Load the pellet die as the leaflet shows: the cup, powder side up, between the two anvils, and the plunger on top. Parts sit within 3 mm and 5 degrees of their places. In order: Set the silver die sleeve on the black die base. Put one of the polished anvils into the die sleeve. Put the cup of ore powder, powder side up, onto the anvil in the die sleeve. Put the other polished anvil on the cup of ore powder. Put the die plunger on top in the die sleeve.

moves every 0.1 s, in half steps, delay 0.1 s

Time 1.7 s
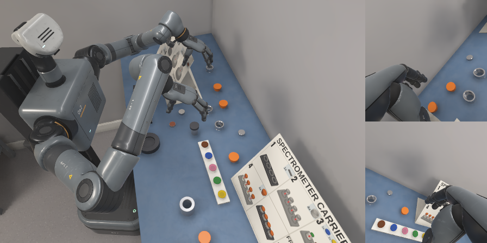C551 R493655385499600500600501494096t517487622i529606624m506607625r482607621e442636306 L505678476499600500400499507096t517513622i529394623m506393625r482393621e423682523

hold
L500484500
L500460500
L500438500e524456504
L498424499e515428517
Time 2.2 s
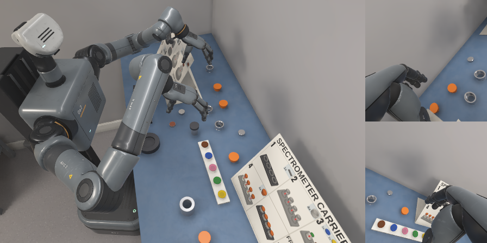C551 R493655385499600500600501494096t517487622i529606624m506607625r482607621e442636306 L506672476499600500400499507096t517513622i529394623m506393625r482393621e425680523

L498428499e507418519
L498444501e503442512
L501466502
hold
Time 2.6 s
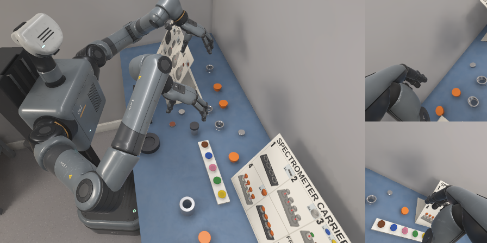C551 R493655385499600500600501494096t517487622i529606624m506607625r482607621e442636306 L505658476499600500400499507096t517513622i529394623m506393625r482393621e427665526

L500500500
hold
hold
R498494501 L500494500
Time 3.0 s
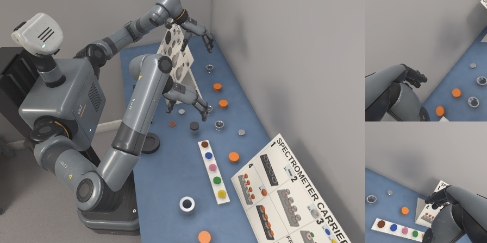C551 R493655385499600500600501494096t517487622i529606624m506607625r482607621e442636306 L505658476499600500400499507096t517513622i529394623m506393625r482393621e427664526

R500484500e500486500 L500484500e500484500
R500470500e500470500 L500470500e498468501
R500458500e500458500 L500458500e500456500
R498448499e501454502 L498448501e504452499
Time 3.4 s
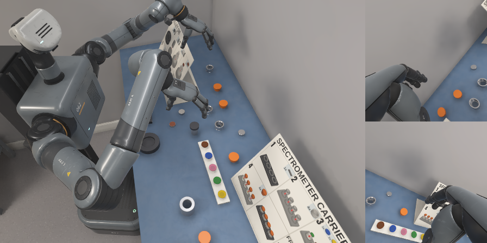C551 R493650385499600500600501494096t517487622i529606624m506607625r482607621e442632306 L506653476499600500400499507096t517513622i529394623m506393625r482393621e427661526

R498448501e501454502 L498448501e504454499
R500456500e500458500 L500456500e502458499
R500462500e500460500 L500462500e500460500
R500460500e500460500 L500460500e500458500
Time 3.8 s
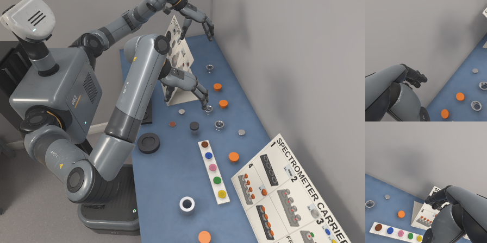C551 R493640385499600500600501494096t517487622i529606624m506607625r482607621e442623307 L505643476499600500400499506096t517513622i529394623m506393625r482393621e428651526

R500460500e500460500 L499460498e500460500
R500460500e500460500 L499460498e500460500
R500460500e500460500 L500460500e500460500
R500462500e500460500 L500460500e500460500
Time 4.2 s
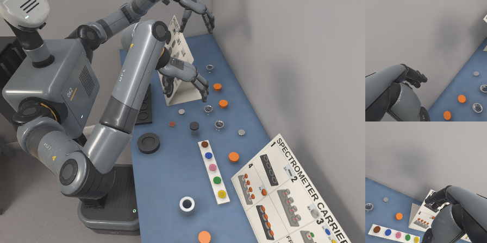C551 R493631385499600500600501494096t517487622i529606624m506607625r482607621e442614307 L505634476499600500400499506096t517513622i529394623m506393625r482393621e428642526

R500466500e499462498 L500466500e496464501
R500478500e499470496 L500478500e494472502
hold
hold
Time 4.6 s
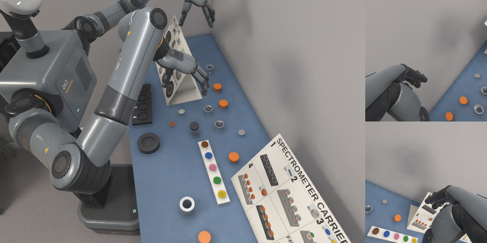C551 R493625385499600500600501494096t517487622i529606623m506607625r482607621e442606306 L505628476499600500400499506096t517513622i529394623m506393625r482393621e427634526

L500500500
hold
hold
R498498499
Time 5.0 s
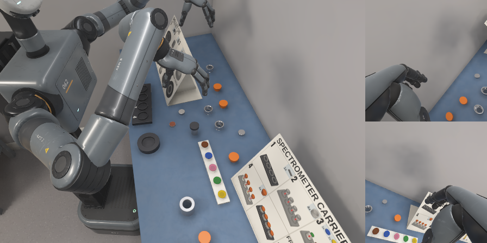C551 R493625385499600500600501494096t517487622i529606623m506607625r482607621e442606306 L505628476499600500400499507096t517513622i529394623m506393625r482393621e427634526

Lm500510501r500504501
Lm500534493r502523500
Li500501500m500555472r505557482
Lm500548458r504559456
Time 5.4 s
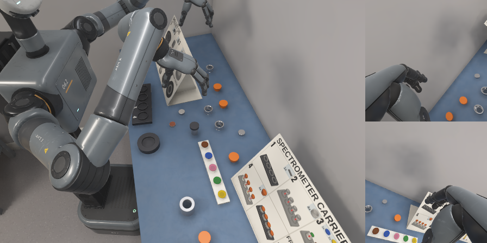C551 R493625385499600500600501494096t517487622i529606623m506607625r482607621e442606306 L505628476499600500400499507090t517513622i529394624m506418621r484410622e427634526

Lm500526463r502537451
hold
Lr500502489
Lm500500495r500500494
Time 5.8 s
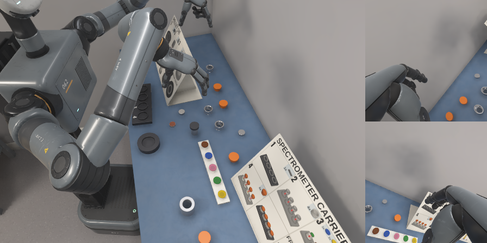C551 R493625385499600500600501494096t517487622i529606623m506607625r482607621e442606306 L505628476499600500400499506071t517513622i529395624m506456579r487460572e427634526

R499506496m500499500r500499500 L503506495t500496501i499509501m500500496
R497528482t500501500i500499500 L516524483t500491502i499514502
R497552466 L529544467t500490501i499515497
R499574451 L539564452500498500500t500488500i499513491
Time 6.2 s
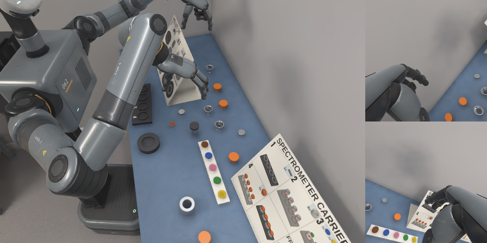C551 R492629383499600500600501494096t517488622i529605624m506606625r482606621e441607304 L508632474499600500400499506059t517507623i528406625m506456575r487460567e428635525

R498588440 L547576444499496498500t500489495i499512486
R498592438 L549580443501496496500t500488488i499511488
R497592441 L549580445501496496500t500488485i500504493
R495592443 L549580445499496498500t500490489i500503498
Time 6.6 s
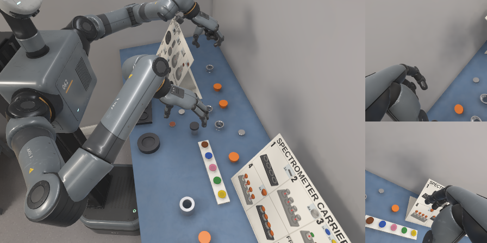C551 R492648370499600500600501494096t517488622i529605624m506606625r482606621e430614294 L518648462500600500400500504034t517490616i527423610m506456575r487460567e434640521

R495590443 L549582445499496498500t500497500i500504499m500500499r500500499
R497590441 L549582443499496496500t500502502i500501500m500500499r500500499
R496590439 L549580443499496496500t500501500i500501500m500500501
R496592439 L549580443499496496500t500495497i500504499m500500499r500500499
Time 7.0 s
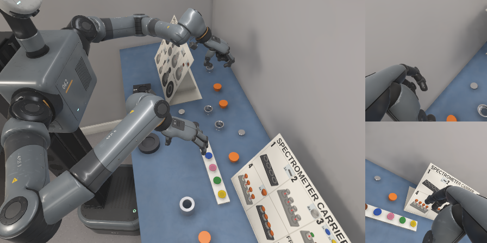C551 R491668358499600500600501494096t517488622i529605624m506606625r482606621e417618286 L528666450501600500400501501028t517486611i526426609m506456574r487460566e441647512

R497592441 L549582443499496496500t500491497i499508498m500500497r500500497
R497592441499502498500 L549582443499496496500t500500498i500498500m500500501r500500501
R497592441 L549582445499496498500t500501499m500500502
R495592441 L549580445499496498500m500500502
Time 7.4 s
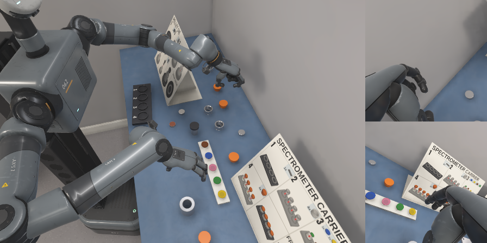C551 R490688345500600500600500493096t517488622i529605624m506606625r482606621e408619282 L539683438502600500400502498022t517481608i526428608m506456574r487460565e448654500

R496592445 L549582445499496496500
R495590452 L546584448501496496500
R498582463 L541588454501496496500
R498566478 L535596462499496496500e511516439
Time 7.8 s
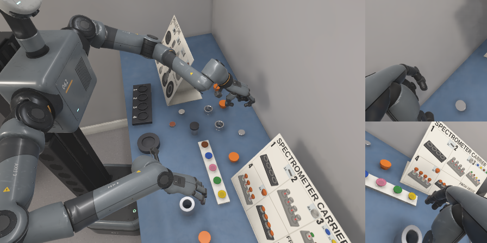C551 R490708334500600500600500493096t517488622i529605624m506606625r482606621e403623281 L549701427503600501400503496025t517482608i527425609m506456575r487460567e453659485

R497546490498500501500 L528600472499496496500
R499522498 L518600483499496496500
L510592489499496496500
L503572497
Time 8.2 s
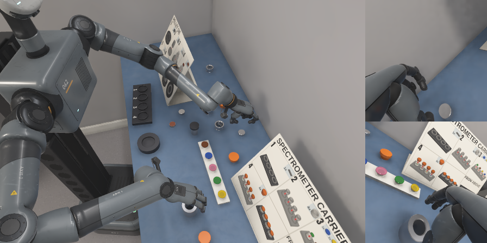C551 R490716332500600500600500493096t517488622i529605624m506606625r482606621e404628281 L555723421505600501400505493025t517482608i527425609m506456575r487460567e454663472

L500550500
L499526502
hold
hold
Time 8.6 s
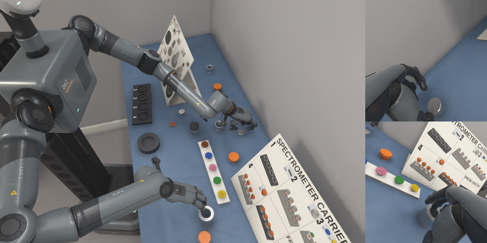C551 R490716332500600500600500493096t517488622i529605624m506606625r482606621e404628281 L555732421506600501400506492025t517482608i527425609m506456575r487460567e453666467

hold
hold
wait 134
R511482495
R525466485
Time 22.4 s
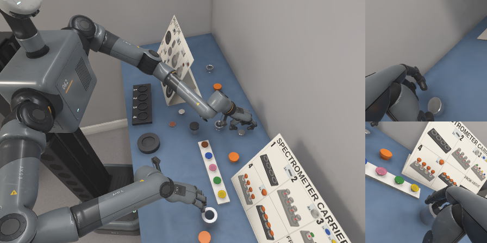C551 R490716332500600500600500493096t517488622i529605624m506606625r482606621e404628281 L555732421506600501400506492025t517482608i527425609m506456575r487460567e453666467

R550468472
R571480462
R576498459502500499500
R565516464
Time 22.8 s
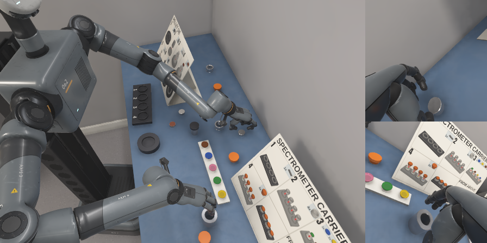C551 R500710326500600500600500493096t517488622i529605624m506606625r482606621e407627282 L554731421506600501400506492025t517482608i527425609m506456575r487460567e453666467

R539528477
R516530490499500498500
R503520497
hold
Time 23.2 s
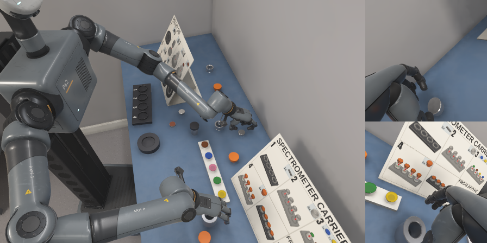C551 R509715321500600501600501493096t517488622i529605624m506606625r482606621e412633284 L555732421506600501400506492025t517482608i527425609m506456575r487460567e453666467

hold
hold
hold
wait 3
R498514501t500511502i499490501m500494500r500495500
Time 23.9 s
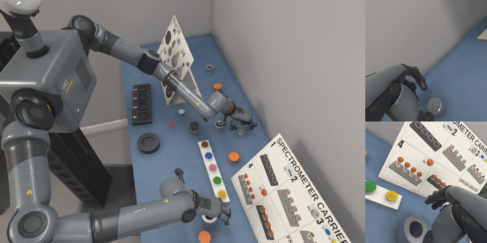C551 R509716321500600500600500493096t517488622i529605624m506606625r482606621e412633285 L555732421506600501400506492025t517482608i527425609m506456575r487460567e453666467

R498532501t500517502i499485501m500489500r501489500
R498544501t500516501i499486501m500488500r501488500
R500546500t500511500i499488500m500488500r501489500
R500540500t500511500i499488500m500488500r501488500
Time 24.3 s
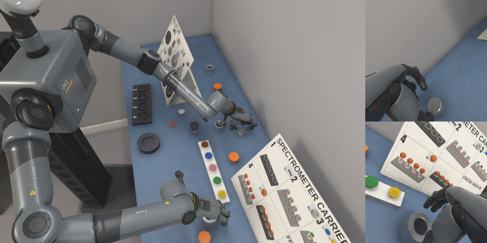C551 R509722321500600500600500493073t517503624i528591625m506596625r483596621e413636285 L555732421506600501400506492025t517482608i527425609m506456575r487460567e453666467

R498530501t500513500i499489500m500488500r501488500
R498514501t500512500i500501500m500488500r501488500
Rt500498500m500488500r501489500
R498502499t501508499i499493500m500499500r500497500
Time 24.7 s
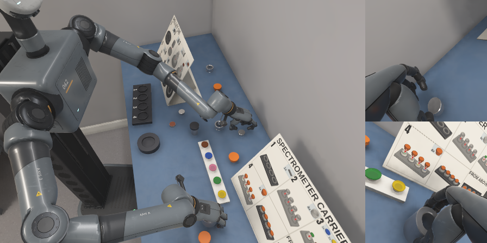C551 R509728321500600501600500493052t517514624i527583625m506583625r484581621e414639286 L555732421506600501400506492025t517482608i527425609m506456575r487460567e453666467

Rt501520497i499486499m500496499
Rt502530494i499483498m500495498
Rt502528494m500493498
R500496500498498501500t502529493i499481497m500490498r500498500
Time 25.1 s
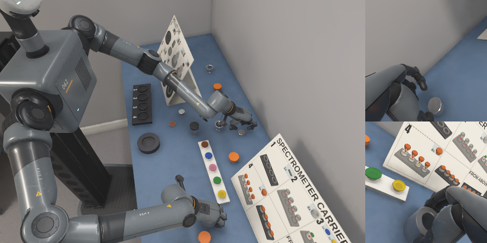C551 R509728321500600500600500493050t517515624i527582625m506583625r485577621e414640286 L555731421506600501400506492025t517482608i527425609m506456575r487460567e453666467

R499474502498496501500
R495446512500494500500t503528493
R479428537501484498500
R455428564499474498500
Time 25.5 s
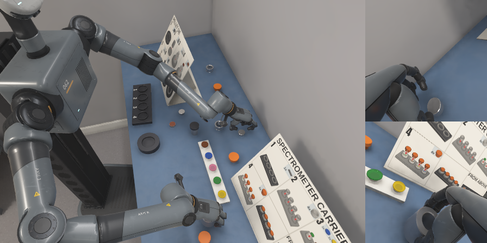C551 R508724322500600500600500496050t515516624i527582625m506583625r485576621e413637285 L555732420505600501400506492025t517482608i527425609m506456575r487460567e453666467

R441452582500470500500
R440478586500470500500
R438496587500470500500
R437496589500468500500
